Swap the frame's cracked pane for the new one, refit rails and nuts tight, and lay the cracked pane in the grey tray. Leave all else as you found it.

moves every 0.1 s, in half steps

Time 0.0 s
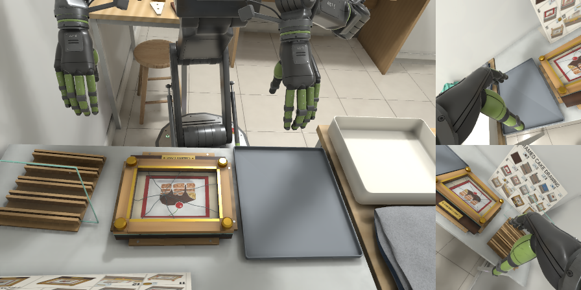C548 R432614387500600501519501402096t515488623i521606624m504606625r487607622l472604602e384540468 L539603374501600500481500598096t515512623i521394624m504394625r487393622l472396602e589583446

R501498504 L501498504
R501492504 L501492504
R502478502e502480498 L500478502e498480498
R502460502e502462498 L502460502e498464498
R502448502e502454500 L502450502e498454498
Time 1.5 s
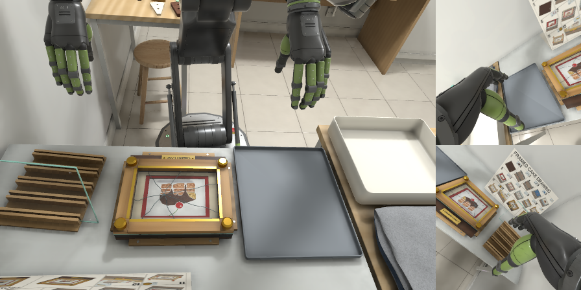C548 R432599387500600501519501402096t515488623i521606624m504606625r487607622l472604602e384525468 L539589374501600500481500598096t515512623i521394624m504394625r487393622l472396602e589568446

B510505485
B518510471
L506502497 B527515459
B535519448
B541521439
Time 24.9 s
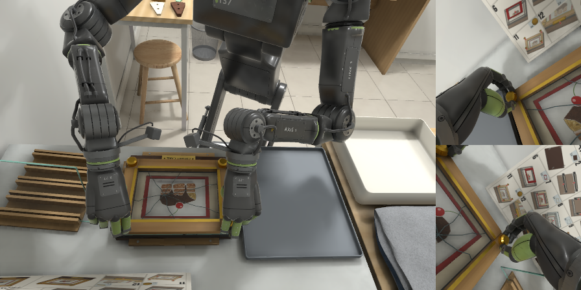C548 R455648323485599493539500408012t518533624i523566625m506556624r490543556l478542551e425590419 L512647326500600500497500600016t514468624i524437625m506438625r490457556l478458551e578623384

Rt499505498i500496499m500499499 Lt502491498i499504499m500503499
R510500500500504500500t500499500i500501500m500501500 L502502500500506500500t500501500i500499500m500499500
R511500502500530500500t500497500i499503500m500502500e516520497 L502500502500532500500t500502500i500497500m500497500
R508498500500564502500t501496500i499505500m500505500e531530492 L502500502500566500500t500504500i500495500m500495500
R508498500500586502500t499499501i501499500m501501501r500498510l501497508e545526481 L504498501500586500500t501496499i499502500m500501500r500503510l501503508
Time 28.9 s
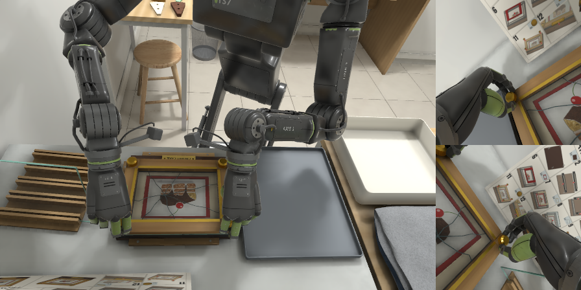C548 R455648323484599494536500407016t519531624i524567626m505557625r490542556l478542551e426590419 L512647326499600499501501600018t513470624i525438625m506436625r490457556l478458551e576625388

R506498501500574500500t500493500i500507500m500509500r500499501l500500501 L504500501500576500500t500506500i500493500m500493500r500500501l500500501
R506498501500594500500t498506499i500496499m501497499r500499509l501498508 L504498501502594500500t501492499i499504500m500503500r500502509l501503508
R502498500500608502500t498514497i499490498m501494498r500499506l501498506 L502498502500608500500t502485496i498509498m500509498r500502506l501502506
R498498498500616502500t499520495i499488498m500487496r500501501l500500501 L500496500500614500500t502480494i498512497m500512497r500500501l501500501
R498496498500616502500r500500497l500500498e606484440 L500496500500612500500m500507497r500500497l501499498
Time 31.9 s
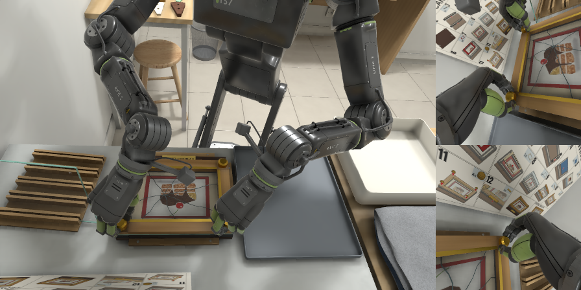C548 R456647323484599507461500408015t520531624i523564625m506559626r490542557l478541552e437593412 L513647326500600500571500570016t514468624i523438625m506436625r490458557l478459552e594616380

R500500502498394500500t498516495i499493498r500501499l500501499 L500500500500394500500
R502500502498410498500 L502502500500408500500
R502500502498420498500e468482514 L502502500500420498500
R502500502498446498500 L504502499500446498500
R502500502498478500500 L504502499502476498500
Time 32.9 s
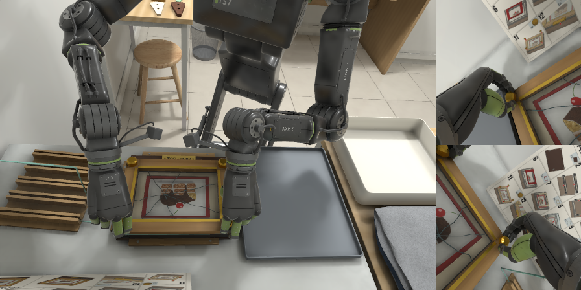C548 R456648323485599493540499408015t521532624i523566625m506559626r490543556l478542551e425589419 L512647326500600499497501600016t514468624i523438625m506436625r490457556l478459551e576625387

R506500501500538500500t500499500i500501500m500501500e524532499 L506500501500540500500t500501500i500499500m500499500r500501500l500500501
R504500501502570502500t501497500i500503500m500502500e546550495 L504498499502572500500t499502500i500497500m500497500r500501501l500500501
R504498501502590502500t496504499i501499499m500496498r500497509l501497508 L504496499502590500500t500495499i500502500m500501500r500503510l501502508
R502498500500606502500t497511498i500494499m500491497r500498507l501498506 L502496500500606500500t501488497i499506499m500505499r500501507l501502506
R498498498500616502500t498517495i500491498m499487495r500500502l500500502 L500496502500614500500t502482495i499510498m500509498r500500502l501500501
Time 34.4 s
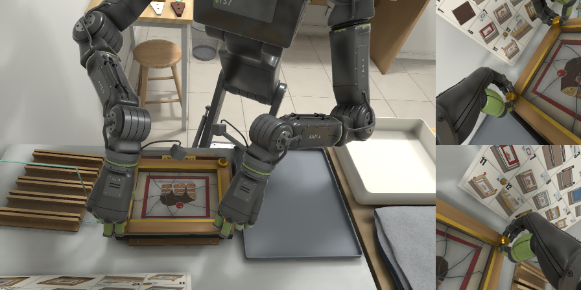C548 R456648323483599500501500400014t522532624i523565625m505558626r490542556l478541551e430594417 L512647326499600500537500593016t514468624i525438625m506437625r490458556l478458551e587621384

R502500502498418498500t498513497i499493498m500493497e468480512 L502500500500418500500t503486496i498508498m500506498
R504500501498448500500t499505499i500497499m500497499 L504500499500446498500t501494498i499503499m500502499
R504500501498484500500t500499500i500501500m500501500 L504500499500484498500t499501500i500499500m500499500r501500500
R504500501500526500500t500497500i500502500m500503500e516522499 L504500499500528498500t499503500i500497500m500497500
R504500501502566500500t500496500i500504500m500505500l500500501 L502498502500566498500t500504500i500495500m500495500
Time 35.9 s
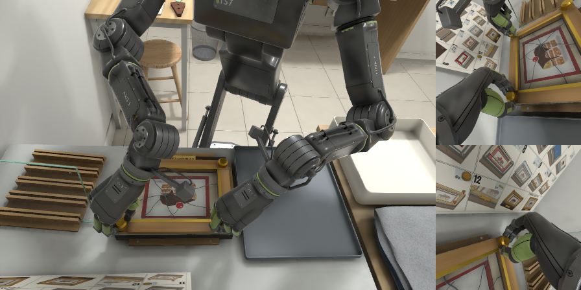C548 R456647323487599510441500419015t518531624i523564625m506559626r490541559l479540553e443593409 L513647326500600501585500552016t514468624i524437625m506437625r490459558l479460553e595614378

R500500502498386500500 L498500502500386500500t503486496i499508498m500505498r500499498
R502500502498394500500t498516495i499493498r500501498e430488540 L500500500500392500500t504484495m500506498l500499499
R502500502498410498500 L500500500500406500500i499509497r499499499l500499499
R502500502500418498500t498514496m500492496l500501499 L500502500500416500500
R502500502498442500500t499507498i500496499m500496498 L502500502500442498500t501492498i499504499m500502499r500499500
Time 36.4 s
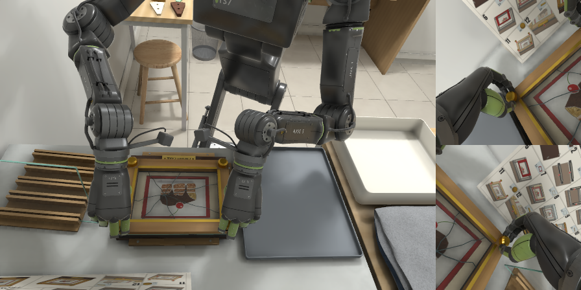C548 R456648323483599496522500403015t519532624i523565625m505559626r490542557l478541552e426590418 L513647326499600500516500599016t514469624i524437625m506437624r490458556l478458551e578625387

Rt501500500i500501500m500501500r500500501l500500501 L502500502t499500500i500499500m500499500r501500500l500501501
R504500501500520500500t500498500i500502500m500503500l500499501e512518500 L502500500500518500500t500502500i500497500m500497500
R504498501502558500500t500496500i500504500m500504500e535544499 L502498500500558500500t500504500i500495500m500495500r500501500
R504498501502582500500t496499500i501496500m501499499r500498509l501498508 L502496502500582500500t502497500i499501500m500499501r499502510l501502508
R502498500500602502500t496500500i501496500m501499499 L502496502500600500500t502490498i499505499m500504500r499502508l501501507
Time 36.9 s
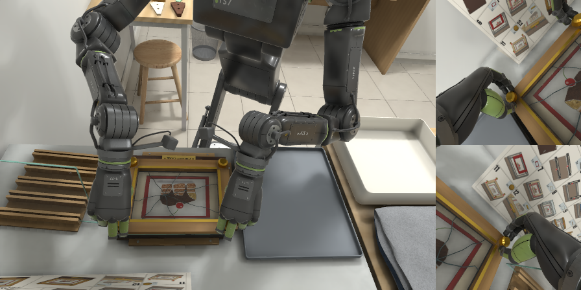C548 R456648323484599498513500401022t518528624i523568625m505563626r490542558l478541552e431596418 L513647326500600500527500596023t513472624i524433625m506433624r490458557l478459552e584623385

R498498498500614502500t497499500i501495500 L500496502498612500500t503483496i499509498m500508498r500500503l501500502
R496496501500616502500t500502500i500499500m500497499 L500494500498612502500t502482494i499508498m499508497r500500497
R498496502500612502500t501509498i499497499m500494498r500500499l500500499e602472439 L500494500500608502500t500483494i499508498r500500497
R499494504498576502500t502516496i499494498m499492497r500500497l501500497e568462452 L498494500501574504500r500500497l501499498
Rt502516495i499492497m499491496 L498494500499528504500t499485495l500499498
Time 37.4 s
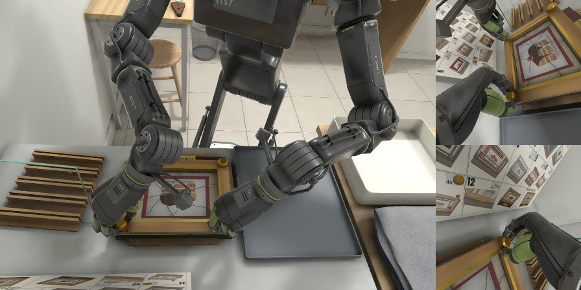C548 R457647323490599513425501434018t514530624i524565626m506562625r490540565l479539559e452593405 L513647325501600500595499532016t516467624i524437625m506436625r490459561l479460556e595611375

R495496507500478502500t503515496r500500497l501501497 L498494502498474500500r500499497l500500498
R497496505500430502500r500500497e429510532 L498496502500428500500l500500498
R499498504498402500500r500500497l500500498 L498498502500402500500e477544539
R499498504498390500500i498493498r500500497l500500498 L498498500500390500500r500499498l500499498
R498498502498390500500 L500498500500390500500
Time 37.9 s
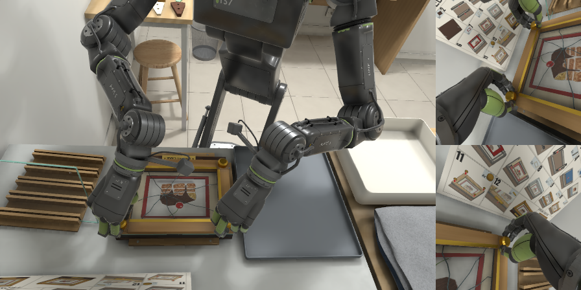C548 R456648323484599504475500403016t517531624i524564625m506560625r490540560l479540554e435594414 L513647326500600501560500580015t513467624i525437625m505436625r490458557l478459552e591619383

R500498502498402500500t498514496r500501497l500501498 L502500500500402500500
R500498502498414498500 L502500498500412498500
R500498500498438498500t499507498i499496499m500496498r500500499l500500499e479482506 L504500499500436498500t501492498i499504499m500503499
Rt501500500i500499500m500499500r500499501l500499501 L504500499t500499500i500499500m500499500
R502498502500514500500t499498500i501501500m500502500e508514500 L504498499500516498500t500502500i500497500m500497500
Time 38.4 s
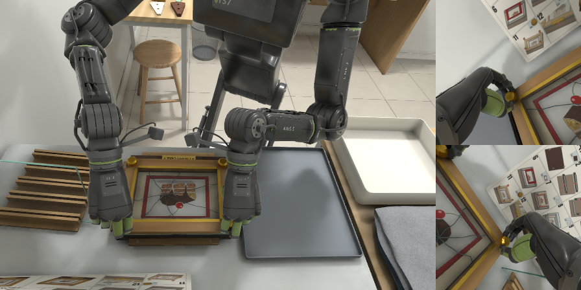C548 R456648323485599493539500408017t518531624i523565625m506560625r490540558l478540553e426591419 L512647326499600500498500600017t513468624i525437625m505436625r490458556l478459551e576625388

R502498502500554500500t499496500i501503500m500505500r500500501 L504498499500556498500t500504500i500495500m500496500
R502498500500580502500t497501500i500499500m501500500r500500508l501499506 L502496500500582500500t502498500i499500500m501499500r500502509l501502508
R502498498500598502500t499508499i499495499m501495499r500500506l501499505 L502496502500600500500t502490498i499505499m501504499r500502508l501502507
R502496498500612500500t500515496i499491498m500491497r499501501l500501501 L500496502500612500500t502484496i498509498m500507498r500500504l500501503
R500496500500612502500t503518495i499492498m499491497r500500497l500500497 L500496500500612502500t502482495i498509498m500508498r500500497l500500498
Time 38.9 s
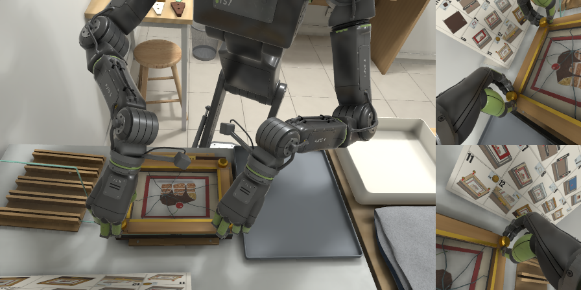C548 R456648323484599504476500403018t514530624i523565625m506561625r491540564l479539558e438596413 L513647326501600500559499581018t515468624i524435625m506435624r490460564l479461558e592618381

R500496500500608502500r500500497l501500497e605478441 L500494500500608502500i498510498r500500497
R500494502500582502500t505517495i499492498r500500497l501501498e582464449 L498492500499580504500t501484495m500505499r500500497l501499498
Rt506517495r500500497l501501498 L498494502499538504500i499511497m500505498r500500497l501499498
R497494505498486502500t507517495l500500498e480494504 L498496502498486502500i499510497l501499498
R497496505498438500500t508516495i497491497r500501497l500500498 L497498505500438500500t500487495i499509497m500503498r500499497l500500498
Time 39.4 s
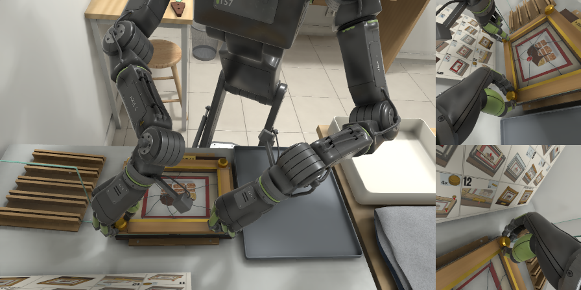C548 R457648323490599513422500437016t512531624i525564626m505560625r490540559l479540554e449592406 L513647325500600500596500528016t515467624i524435626m506437624r490460559l479460554e596612376

R498496502500406500500 L497498505500406500500t500489496i499507498m500502499l500500498
R500498502500390500500e412500548 L498500502500392500500t502489497l500499498
R502498500498390500500t500516495i498490497r499501499l500501499 L500500500500390500500t504487497i499507498m500505499r499499499l500499499
R504498499498400498500 L500500500500400500500t505485495i498508497m500506498
R504498501498414498500 L500500500500414498500t505484495r499499499
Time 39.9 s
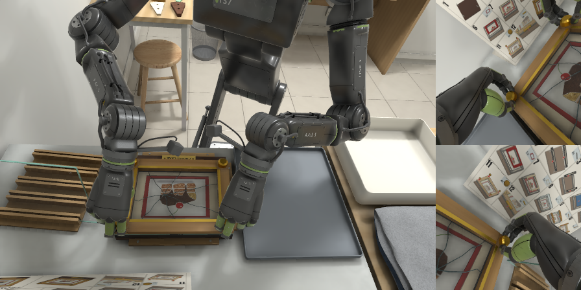C548 R456648324483598500500500400015t518532624i524565625m505559625r490541557l479541552e428592417 L513647326499600500537500593016t513468624i524436625m506436624r490458556l479459551e585622385

R504498501498430498500t499515495r500502499l500501499 L502500500500430498500r500499499
R504498501498462500500t499512496i498491497m501496498e490488500 L502500500500462500500
R506498501498488500500i499491497m501497498 L502500500500488500500
Rt499514496i499490497
Rt499516495i499489497m500495498
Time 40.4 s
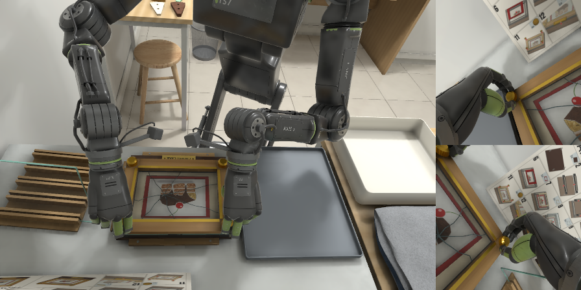C548 R456648323484598492540499408016t517531624i523565625m506559625r490543556l478542551e425589419 L513647326499600499497500600016t514468624i524436625m506437624r490457556l478459551e576625387

hold
hold
Ri499490497
hold
Rt500509498i500494499m500497499 Lt502491497i499505499m500502499
R505498503502502500500t500501500i500499500m500499500 L502500500502504498500t500499500i500501500m500501500
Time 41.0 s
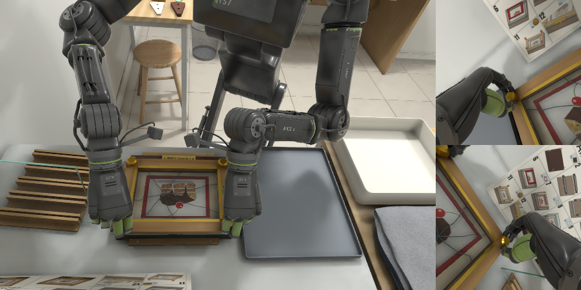C548 R456648323485598492540499408017t515530624i523565626m506559625r490543556l478542551e425590419 L513647326499600500497500600017t514468624i524436625m506437624r490457556l478459551e576625387

R505498503502518500500t500498500i500502500m500502500e510514500 L500498500502522498500t500502500i500498500m500498500
R504498501502552502500t500496500i500504500m500504500e533542500 L500498500500554500500t500504500i500496500m500496500
R502498502502578502500t500499500i500501500r500498506l501498505 L502496502500578500500t501501500i500498500m500498501r500502506l500502505
R500496502500598502500t500505499i500496499m500497499r500497510l501497509 L503496504500596500500t502492498i500504499m500502500r500502509l501502508
R498496500500612502500t501512498i500492499m500493498r500498507l501498506 L500496502500610502500t502485497i499508499m500506499r500501505l501501504
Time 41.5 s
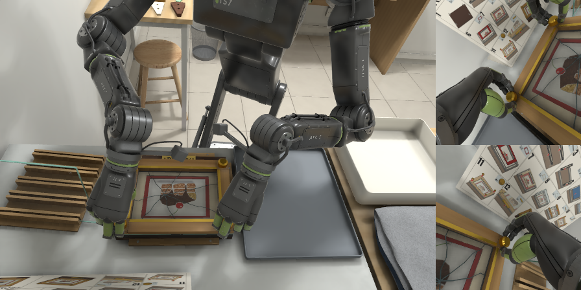C548 R457647323484599504479500402020t515529624i523565625m506563626r490540563l479539557e433596416 L513647326501600500558499581019t515469624i524436625m506435625r490460563l479461557e589620383

R498498500500614502500t502517495i499491497m500489496r500500499l500501500 L500496500500610502500t502481494i499509498m499508497r500499499l500499498
R498496500500610502500t502517495i499493498r500500497l501500497 L500494500500606502500t501483495r500500497l501500497
R496496503500586502500t503517495i499493498m499490496r500500497l501500498e581462447 L500494500498584502500r500500497l501499498
R497496505500544502500r500500497l500501498 L498494500499542504500t500484495r500499497l500499498
R497496505498494502500l500500498 L496496501500490502500r500499497
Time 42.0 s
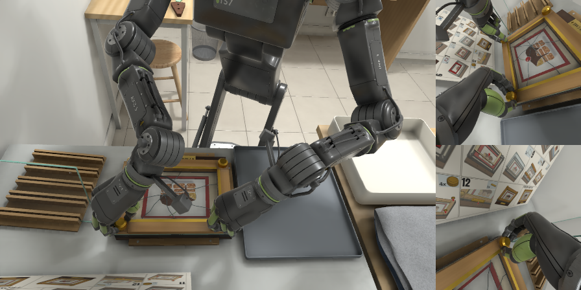C548 R457647323490599513422501438016t513531624i524562625m506561626r490541560l479540554e452592405 L513647325500600500596500528017t516468624i524436625m506436624r490458559l479459553e596610374

R497498505498442502500t504512497i499497499m500493497r500501497l500500498e436510527 L496496503500440500500
R499498504500408500500l500501498 L496498503500408500500r500499498l500499498
R499498504500392500500i499496498r500501498l500501498 L498500500500392500500e461550540
R501500504498390500500t501514496i499493498m500492497 L500500500500390500500
R501500504498400498500t500516495r500501499l500501499 L500500500500398500500
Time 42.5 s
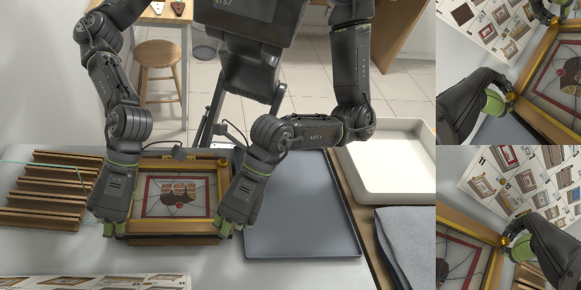C548 R456648323483598500499500400016t516531624i524564625m506561626r490542557l478541552e432594416 L512647326499600501539500592016t514468624i524437625m506436624r490457556l478458551e589620383

R500500502500412498500i498492498m500491496e458480523 L502500500500410498500
R500498502498428500500t500510497i499495498m500494497 L502500500500428498500t501489497i499504499m500505499
R500498502498462500500t500502499i500498499m500499499l500499500 L502500500500462498500t500497500i500501500m500501500
R502498502500502500500t500499500i501500499m500502500r500499500 L504500499500502498500t500501500i500498500m500498500
R504498501502544500500t499496500i500502500m500504500e522526498 L504500501500544498500t501503500i500496500m500496500
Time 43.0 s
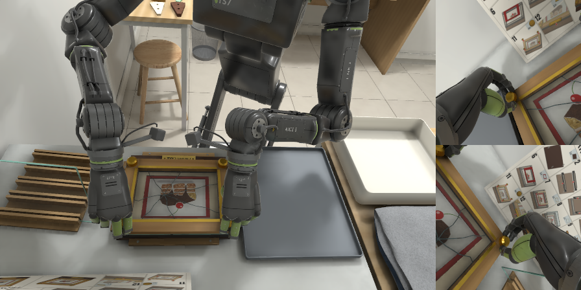C548 R456648323484598494532500405020t517529624i524566625m506562625r490542557l478541551e426591419 L512647326500600500506500600020t514471625i524436625m506435625r490457556l478458551e577624386

R504498501502574500500t500494500i500506500m500509500r500499501l501500501 L504498501500574500500t500507499i500493500m500493500r500500501l500500501
R502496500500592500500t499505499i499499500m501497499r500499509l501498508 L502496502500594500500t500498500i500503501m501503501r500502510l501503508
R500496498500608502500t500513498i499494499m500491498r500499507l501499506 L500496502500610500500t500499500i500503501m501504501l501503508
R498496498500614502500t501519495i499490498m500487496r499501501l500500501 L500496502500614500500t501500500i500505500
R498496500500610502500r500500497l501501498e599482442 L500496502500608502500t500498499m500501499
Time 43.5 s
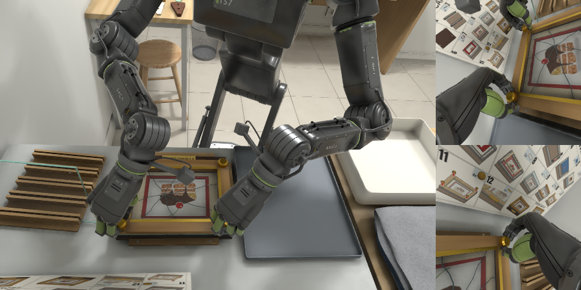C548 R456648323487599510443501418017t515531624i523564624m506561625r490541562l479540556e441597412 L513647325501600500584499555022t515472624i524436626m507435626r490459566l479461559e595615378

R498494502500592502500t502516495m500492497r500500497l501501498e586460442 L498494502501592504500t501492498i499505498m499503498r500500499l500500499
R498494502500552502500r500500497l500501498 L498494502500552502500t501485496i499508497m499506497r500500497l500500497
R496494503498502502500l500500498e501486494 L498496502500502502500t501483495i498510497m500507497l501500497e493508505
R496496503498448500500r500501497l500500498e441504524 L499498504500448500500t500488497i499508498m500504499r500500497l501499497e488538533
R498498502498408500500 L499498504500410500500t501490497i499507498m500503499r500500497
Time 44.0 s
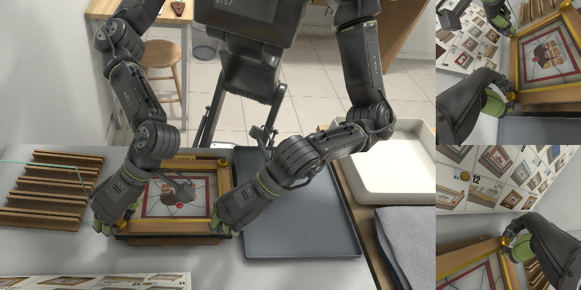C548 R456648323487599510439500421016t516531624i523564624m506561625r490541558l479541553e446592407 L513647326500600500586500551016t514468624i524437625m506437624r491459562l479461556e595613377

R498498502498390500500l500501498 L499500504500392500500t502489497l500500498
R500498502500386500500r499501499e417492547 L498500502500386500500t503488497i498508498m500505499r499500497l500500498
R500498502498398500500 L500500502500398500500t503486496m500506498l500500498
R500498502498414498500 L500500502500414498500t503485496i498509498r500499497l500499498
R503498504500426498500t500512497i499496500m500494498r500501499 L500502502500426498500t502489497i499507498m500504498
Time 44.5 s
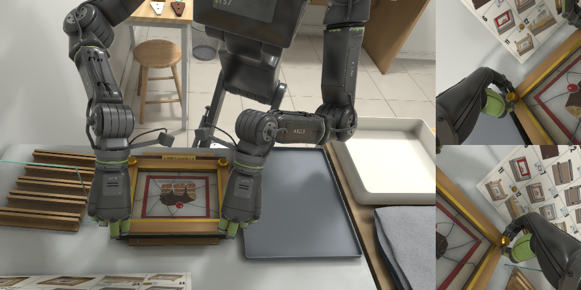C548 R456648323484599495528500404016t517531624i523565625m506561625r490542556l478542551e427591418 L513647326499600500511500599016t514469624i524437626m506438624r490459558l479460553e581624386

R502498502498456500500t500504499i500498500m500498499r501500500 L500502502500456498500t500496499i500502499m500501500r500500501l500500501
R504498501498492500500t500499500i500500499m500501500 L500500502502494498500t500501500i500499500m500498500
R504498501502536500500t499497500i500502499m500504500r500499500e520526500 L502500502502538498500t500503500i500496500m500497500
R504496501502570500500t500495500i500504500m500505500e542546494 L502498500500570500500t500505500i500495500m500495500
R502496502500590500500t499504499i500500501m500497499r500498509l501498508 L502496502500588500500t501496499i499503499m500501500r500500506l500501506
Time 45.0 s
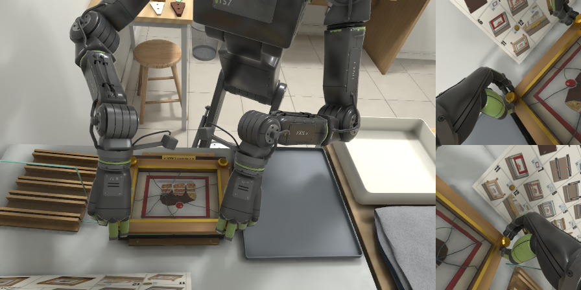C548 R457648323484599499505500400024t516527624i523568625m507565625r490541557l478541551e429595419 L513647326500600500533500594024t514473624i525433625m506433625r490459560l478460554e582624386

R498496500500606502500t500512498i500495500m499492498r500499507l501498506 L500494502500604500500t502489498i498508499m500505499r500500504l501501504
R496496499500614502500t500518496i499492499m499489497r500501502l500500502 L500494502500614502500t503482496i498511498m500509498r500499500l501499500
R498496498500614502500t501516495i499493498r500500497l500500498 L500494500500612502500t502484496i499510498r500500497l501499497
R498494500500600502500t503516495r500500497l500500498e594460439 L498494500500598502500i499510497r500500497
R496494503500558502500t504517495r500500497l500501498 L498494500499556504500t501485495r500500497l500500498
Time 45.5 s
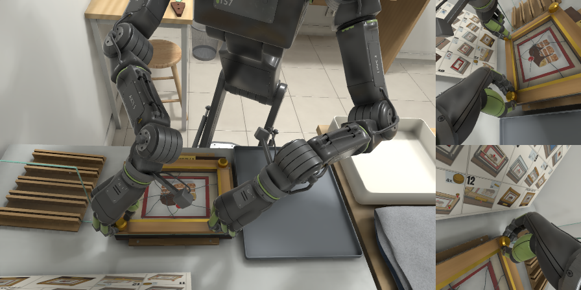C548 R457647323490599513422501437016t514532624i523564624m506561625r491541560l479540555e451594406 L513647325501600500596499528016t516468624i524436626m506437624r490459561l479460555e595612375

R496494503498510502500m500492497l500501498e504482489 L498494502498508502500l500500498
R497496505498456502500r499501497l500501498 L497496505500454500500t500484495r500499497l500499498e498522521
R496496503500416500500 L497498505502414500500t499489497i499507498m500503499l500499498
R498498502500396500500m500493497l500501498 L498498502500396500500t501489497r500499498l500499498
R500498502498388500500r500501499e416496547 L498500502500388500500t503487496i498507498m500505498
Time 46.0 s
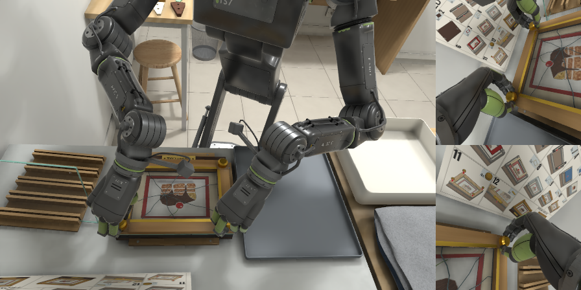C548 R456648323483598505473500404015t516532624i523565625m506560625r490542557l478542552e438595413 L513647326500600500562500578017t513468624i524437625m506436625r490458557l478459552e593617381

R500498502498394498500 L500500500500392500500t504485495i498508497m500506497r499499499l500499499
R500498502498408498500 L500500500500406500500t504484495r499499499
R503498504498420498500t501513496i500495499m500495498 L500500500500420500500t503487496i499507498m499505498
R502498502498452498500t500505499i500498500m500498499 L500500502498450498500t501495499i500502500m500501500
R502498502500490500500t500499500i500501500m500501500 L502500502498486498500t500501500i500499500m500499500r501501501l500501500
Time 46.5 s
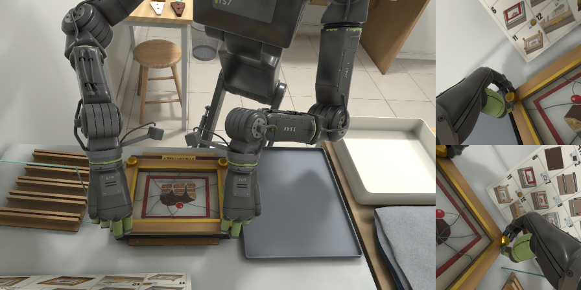C548 R456648323485599493539499408017t517532624i523566625m506560625r490542556l478542551e426591419 L512647326500600500499500600017t513469624i524437626m506436624r490457556l478458551e576625387

R504498501500532500500t500497500i500502500m500503500e516516497 L502498500500530500500t500503500i500497500m500497500
R504498501500566500500t500495500i500505500m500505500 L502498500500568500500t500505500i500495500m500495500
R502496502502588502500t499500500i501496500m501500500r500498510l501497509 L502496502500588500500t503496500i499502500m500500501r500502509l501502508
R500496500502604502500t499500500i501496500m501500500 L502494502500602500500t503489498i499507499m500505500r499501507l501502507
R498496498500614502500t499500500 L500494502500610500500t503482496i499510498m500508498r499500502l501500503
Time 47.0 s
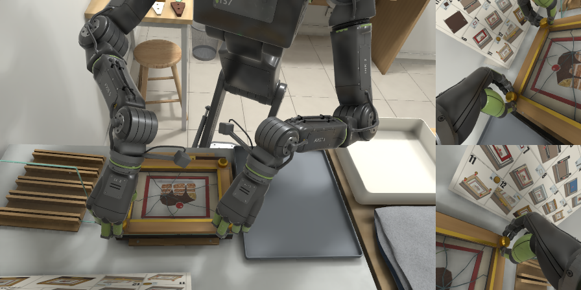C548 R457647323484599504478501402021t515529624i524565625m507564626r490540564l479539558e435596415 L513647326501600500558499581019t515469624i523436625m506435625r490460563l479461557e591619382

R496496501500616502500t500501500i500498500m500499499 L500494500500612502500t501483494i499509497m500507497r500500497l501499498
R496496503500604502500t500507498i499497499m499496498r500500499l500500499e597468442 L500494500498602502500m500507497r500500497
R497494505500562502500t501514496i499495498m499493497r500500497l501500497 L498494500499560504500t500484495r500500497l500500498
R495494505498514502500t502517495i498492497m499491497e509484486 L498494500500512502500l500500498
R495496505498460502500t502513497i499495499m500492498r500500497l501501497 L498494502500458500500r500499497l500500498e497518517
